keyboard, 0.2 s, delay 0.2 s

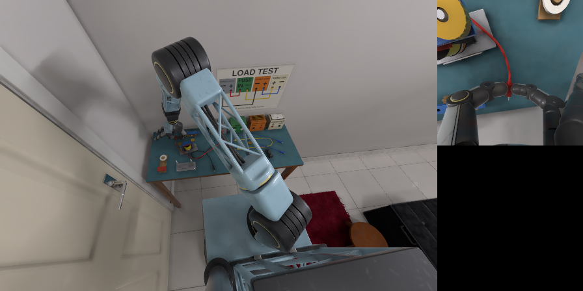R -297 841 629, -14 99 1, -99 -14 -3, 4, tips 0 -16 158, 30 126 156, 0 11 160, -30 126 156. Camera 1667, 0 83 56, 100 0 0

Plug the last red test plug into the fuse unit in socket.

> a8 r32 s29 i7 j5 x4
